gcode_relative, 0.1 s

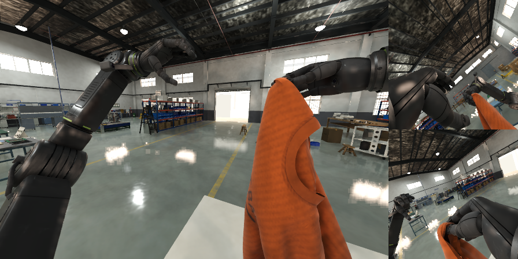R 461 18 1662, -32 89 -33, 87 41 26, 0, tips 14 36 105, 19 46 106, 4 44 106, -10 38 102, -23 40 92. L 411 224 1712, 11 -81 -57, -8 56 -82, 60, tips 13 -3 104, 18 -76 105, 3 -76 105, -10 -76 102, -23 -77 91. Base. Head 28 10. Camera 137 45 1622, 87 46 -18, 47 -88 0

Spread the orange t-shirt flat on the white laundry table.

T2 G91 G1 X0.0 Y0.0 Z0.0 A0.0 B0.0 C0.0 S60.8
